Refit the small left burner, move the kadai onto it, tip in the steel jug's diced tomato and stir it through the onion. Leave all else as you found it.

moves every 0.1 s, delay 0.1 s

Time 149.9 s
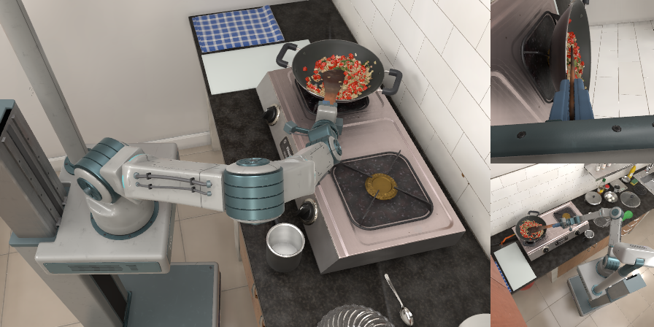C552 R552721473515529595507404528004e503656356

hold
hold
R498498491
R495493476
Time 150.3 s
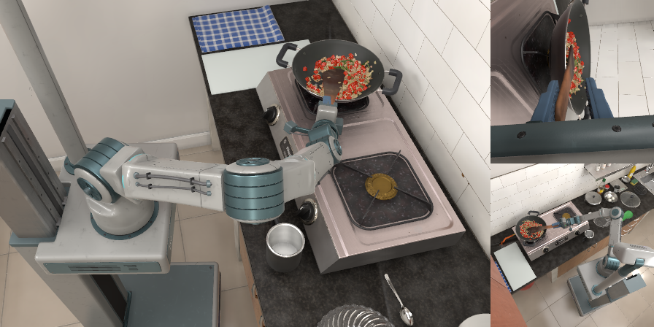C552 R552721472515529595507404528032e502655355

R493489464
R493487462
R494481465500500500540
R494471470500500500540
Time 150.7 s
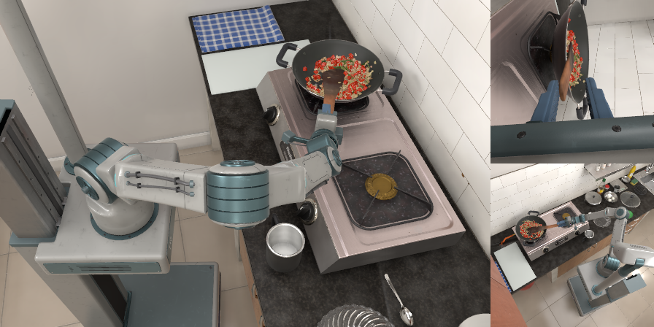C552 R549714457516528595507404528038e492646348

R495460475500499500540
R496452479500499500540
R497460486500499500532
R498480494
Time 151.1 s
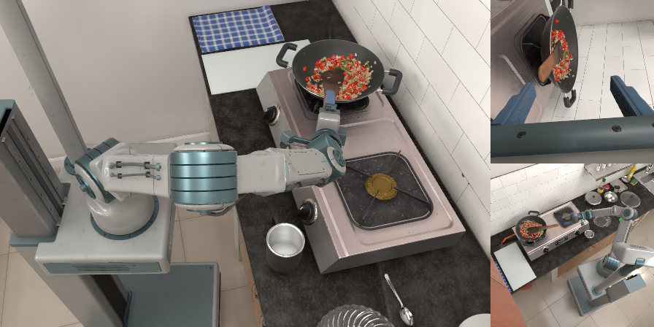C552 R548697448515529595506404528110e479630350

R500495499500500500500
hold
hold
hold
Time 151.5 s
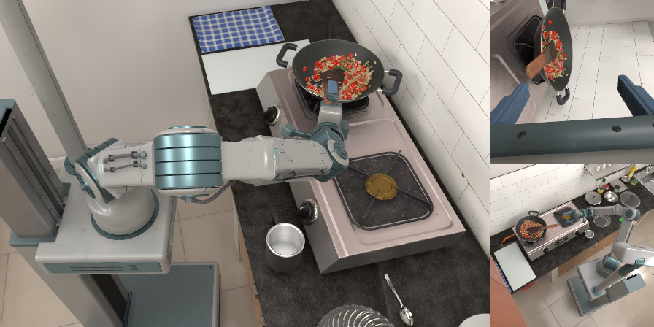C552 R548695447515529595506404528110e478629350

hold
hold
hold
hold
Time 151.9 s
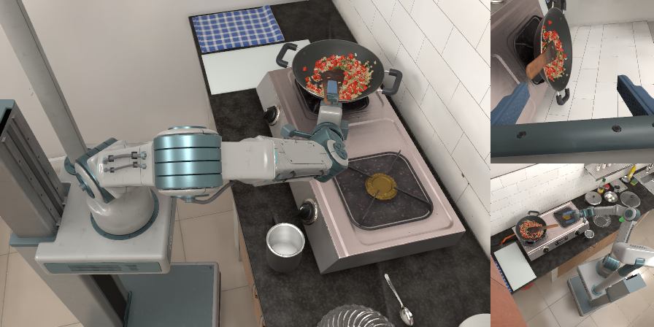C552 R548696447515529595506404528110e478629350

hold
hold
hold
hold
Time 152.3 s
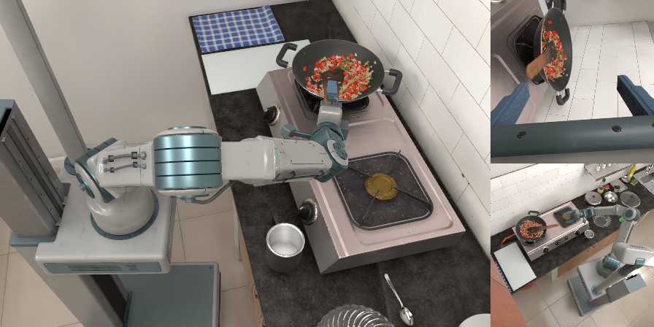C552 R548696447515529595506404528110e478629350

hold
hold
hold
hold
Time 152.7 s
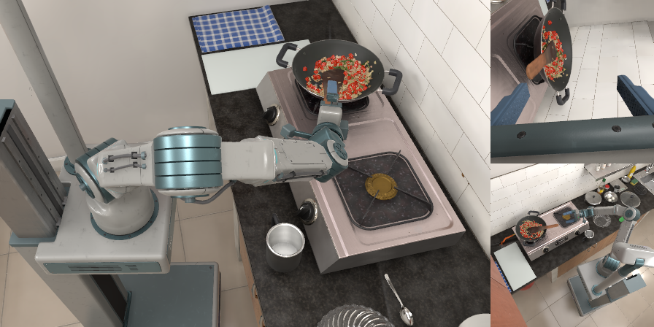C552 R548696447515529595507404528110e478629350

done
